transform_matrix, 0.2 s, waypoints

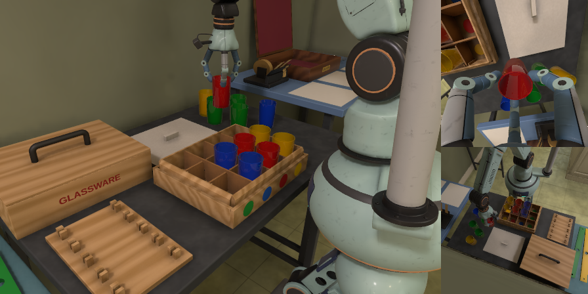R 426 -193 191, 1 -1 -100, 55 -83 1, 51, tips 0 -33 146, 30 18 146, -29 17 146. Base. Camera -26 707 482, 40 -79 -46, -89 -46 3
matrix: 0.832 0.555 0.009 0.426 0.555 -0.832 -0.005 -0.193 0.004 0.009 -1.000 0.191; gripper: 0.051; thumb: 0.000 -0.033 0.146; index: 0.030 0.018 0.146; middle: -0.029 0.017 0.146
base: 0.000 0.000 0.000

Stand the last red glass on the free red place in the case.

matrix: 0.832 0.554 0.004 0.401 0.554 -0.832 0.002 -0.146 0.004 0.001 -1.000 0.191; gripper: 0.036; thumb: 0.000 -0.016 0.140; index: 0.009 0.003 0.137; middle: -0.007 0.004 0.137
